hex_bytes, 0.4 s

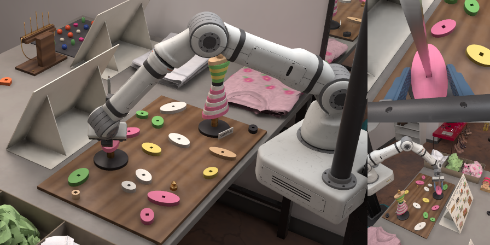R -185 1043 1590, -1 70 71, 100 0 1, 57. Camera 1144, 2 52 85, 100 -4 0

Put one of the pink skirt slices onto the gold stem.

7F57FD80A7FA7F68024A7
